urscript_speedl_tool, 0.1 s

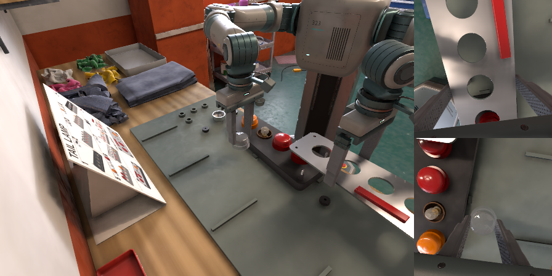R 69 449 569, 1 100 1, -82 1 -57, 48. L 314 441 410, 0 100 0, -85 0 -53, 122. Base. Camera 546, -4 62 78, 100 7 0

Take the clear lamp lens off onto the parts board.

speedl(in_tool([0.002, 0.014, 0.095, 0.00, 0.00, 0.00]), a=5) # right
rq_move(165) # right
speedl(in_tool([0.000, 0.000, 0.000, 0.00, 0.00, 0.00]), a=5) # left
rq_move(31) # left
set_base([0.000, 0.000, 0.00])
